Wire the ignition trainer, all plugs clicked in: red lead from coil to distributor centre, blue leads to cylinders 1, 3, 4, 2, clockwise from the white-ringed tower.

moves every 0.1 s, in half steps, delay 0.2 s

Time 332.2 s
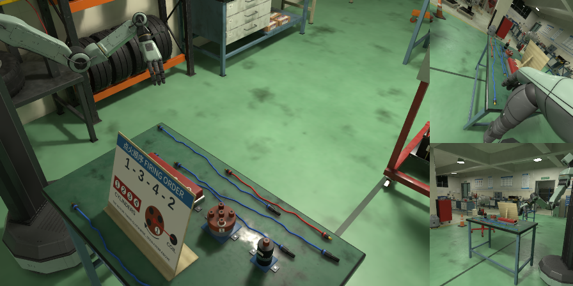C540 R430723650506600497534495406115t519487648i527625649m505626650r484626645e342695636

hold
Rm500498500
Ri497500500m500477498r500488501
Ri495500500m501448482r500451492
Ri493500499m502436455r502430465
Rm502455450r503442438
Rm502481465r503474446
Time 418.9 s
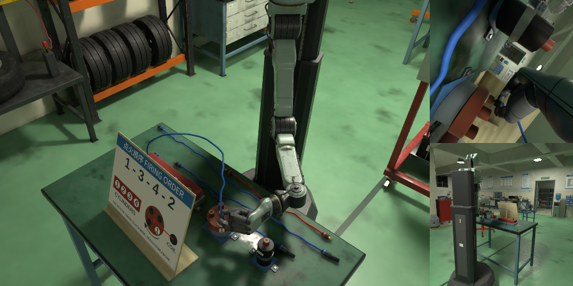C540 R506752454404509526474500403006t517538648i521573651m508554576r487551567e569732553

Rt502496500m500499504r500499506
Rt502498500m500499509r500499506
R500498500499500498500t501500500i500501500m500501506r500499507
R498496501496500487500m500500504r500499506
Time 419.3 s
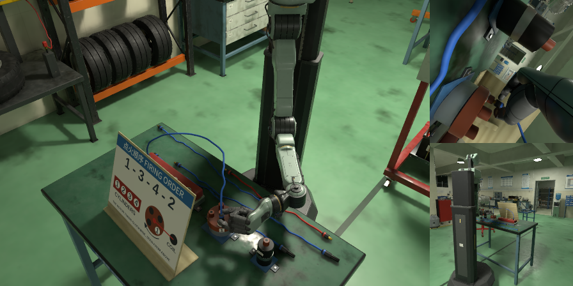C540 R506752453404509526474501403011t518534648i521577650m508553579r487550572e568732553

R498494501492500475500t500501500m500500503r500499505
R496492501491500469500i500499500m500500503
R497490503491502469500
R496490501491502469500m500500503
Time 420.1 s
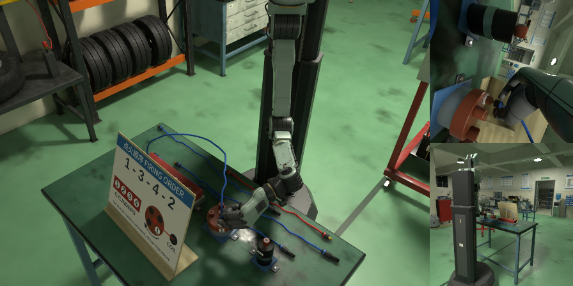C540 R505751454415546523474500404011t519535648i521577650m508553589r487549579e565733555

R494494502490500467500
R494494502490500467500
R494494502491502469500
R492494502491502469500i500501500
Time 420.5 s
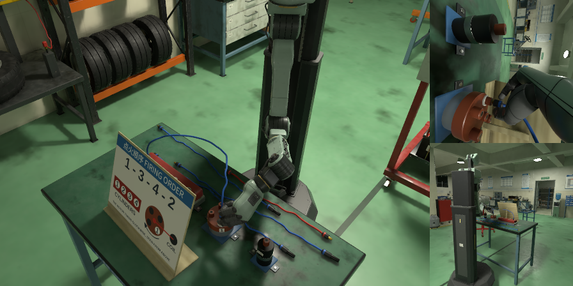C540 R504750454428567519474500403011t519535648i521577650m508553589r487549579e561733555

R494494502491500469500t501506499i501494499m500500499r500500499
R496496501494500481500t500500501i500500501m500500501r500499500
Rt500499500i499500500m500500501
Rt501509498i501493498m500500499r500500499
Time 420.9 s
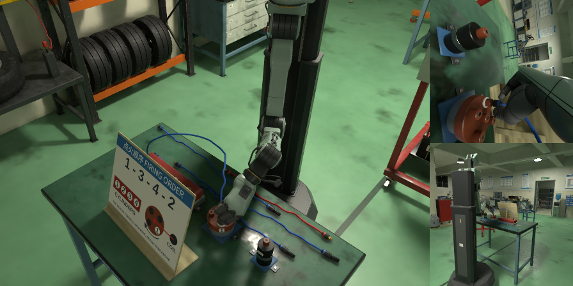C540 R504750454445582515474499404008t519537648i521575649m508553589r487549579e557732554

Rt502518495i503484495m500499496r500500496
Rt503525492i504477492
Rt503528490i504476490m500500496r500500496
Rm500500496r500500497
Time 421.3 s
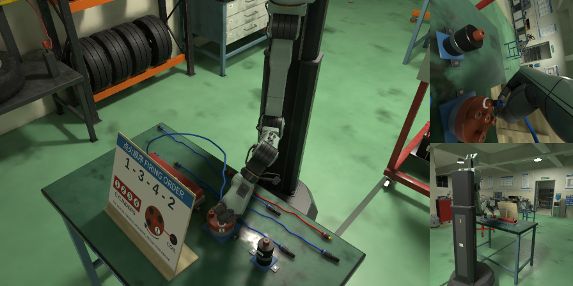C540 R504750454446583515473500404003t520539648i522571649m508552587r487548577e557732554

Rt503528489i504476490m500500496r500500497
R500502500m500500496r500501497
R498504501t504528489i505475490m500500496r500501497
R499510502
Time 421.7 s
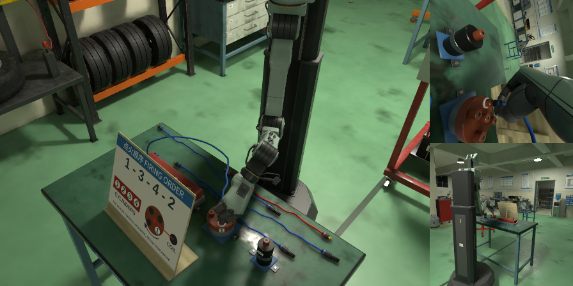C540 R504750454446583515473500404002t519540648i522570649m508552582r487548573e557732554

R501516504m500500497r500501497
R502520506
R500522506t507526490m500501498r500501498
R498526507
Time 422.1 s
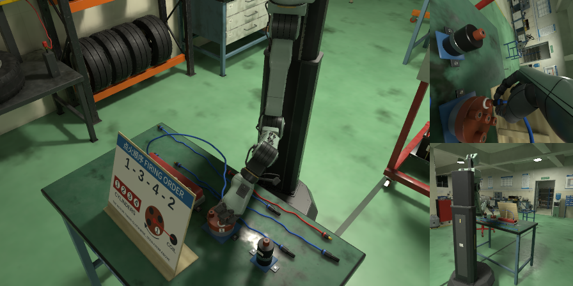C540 R504750454446583514473499404000t515543647i535567649m508552578r487550569e557732555

R496528507m500502499r500501499
R496530507
R494532508
R494532508
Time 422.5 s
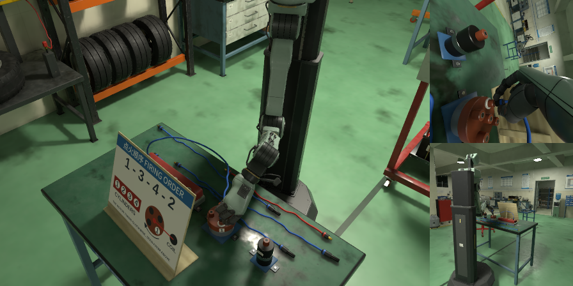C540 R505751454445583513473497404000t511545646i534565648m508554576r487551568e557733556

R492532509
R492532507
hold
hold
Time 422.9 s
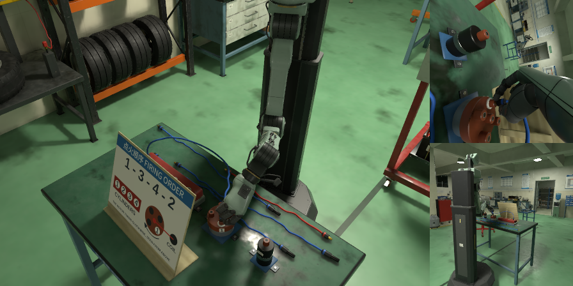C540 R505752455445583512474497404000t509547645i534565648m508555576r487552568e558733556

hold
hold
R495516504
R498502501t513522493i492481491
R498502499t512515496i491486494m500499503r500499502
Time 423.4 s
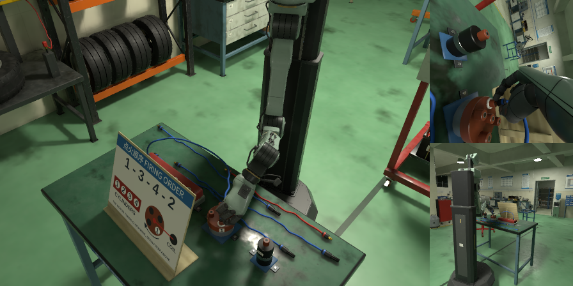C540 R505752455445583512474497404000t509547645i535565648m508555576r487552567e558733556

R498502499t510501501i489499499m500498509r500499506
Rt508492502i490509501m500499508r500497511
Rt509491502i494509501m500499509r500498510
Rt506492501i497508501m500500506r500499509
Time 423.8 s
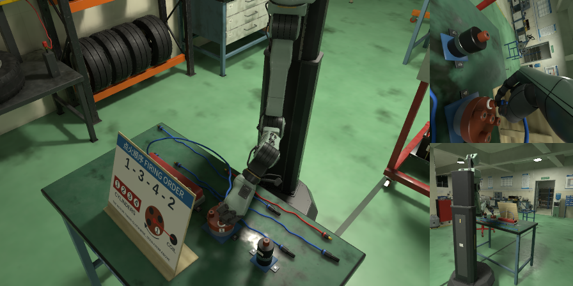C540 R506751454446583514474499404000t513542647i525570650m508553582r487550571e558733555

Rt503496501i497505500r500500508
Rt500499501i498501500r500500507
Rt499501500i499499500r500501506
R498504499i500498500
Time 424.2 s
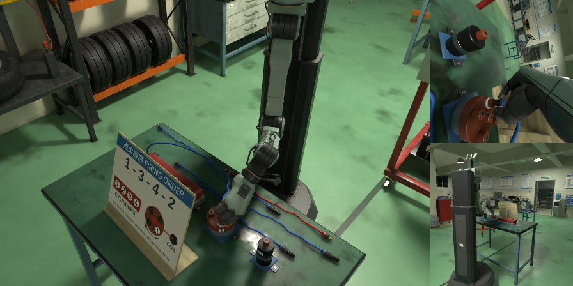C540 R505751455446583514473499404012t520534649i520579650m508553589r487548579e557732555

R495498497t500503500i501498500r500501501
R495496497t500502500i500498500r500500499
R497496497t500507498i501493498m500500499r500500497
R499498498t500501500i500499500m499500500r500500499
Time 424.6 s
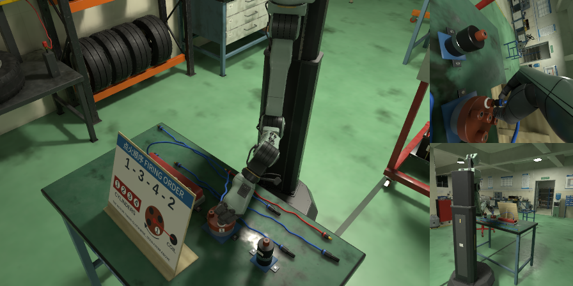C540 R505750454445583514473499404009t520536649i521577650m508553589r487548581e557732554

Rt500504499i501495499m500500499r500500499
Rt500507498i501492498m500500496r500500497
Rt501516495i502484495
Rt503525491i504476491m500500496r500500496
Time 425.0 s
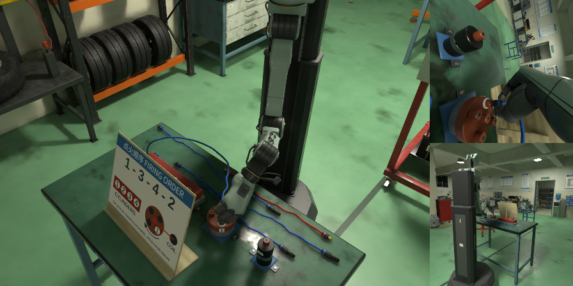C540 R504749454446583515473499404004t520539648i521573650m508553589r487548579e557732554

Rt503527490i505474489m500500496r500500497
R498502501t503528489i505474489m500500496r500500497
R499506502m500500496r500500497
R501512504i499474488m500500496r500501497
